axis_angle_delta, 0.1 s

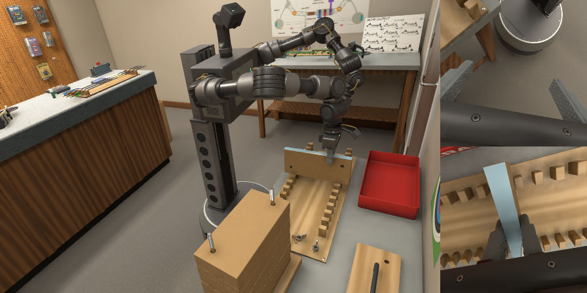R 592 -214 145, 0 0 -100, 0 -100 0, 20. L 501 216 124, -44 -30 -85, -57 82 0, 110. Base. Camera 761 -1162 785, -51 70 -50, 85 51 -14

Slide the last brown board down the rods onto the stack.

right position: 0.0 0.1 6.8; rotation: -0.14 0.99 -0.07 0.2; gripper: 0.0
left position: 0.0 0.0 0.0
base: 0.0 0.0 0.0
